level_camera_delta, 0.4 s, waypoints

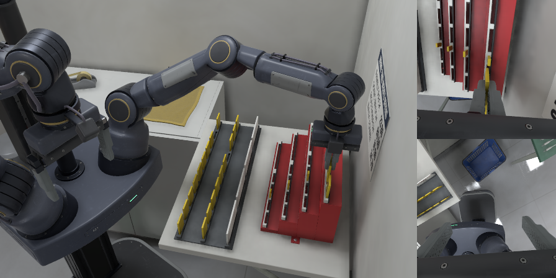R -251 502 496, 0 100 0, -64 0 -77, 110. L 268 751 736, 0 100 0, 97 0 -25, 4. Base. Camera 978, -4 66 75, 100 6 0

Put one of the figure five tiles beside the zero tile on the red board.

L502505501500499500496 B500500500
